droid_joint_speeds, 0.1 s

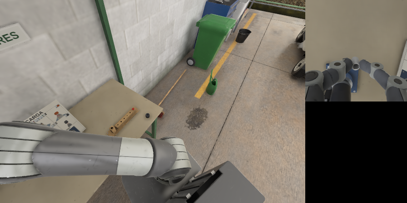R joints -65 50 -21 99 18 36 -1, 449 427 109, 7 2 -100, 94 33 7, 10, tips 0 -19 175, 30 119 162, 0 15 177, -30 118 162. Torso joints 901. Base. Camera 2 115 942, 50 -34 -80, -57 -82 0

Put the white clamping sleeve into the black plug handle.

[-0.11, -0.56, -0.23, 0.13, -0.41, 0.50, -0.03, 1.00, 0.000, 0.000, 0.000, 0.000, -0.020, 0.019, 0.000, 0.000, 0.000, 0.000, -0.022, 0.017, -0.001, 0.000, 0.000, 0.00]
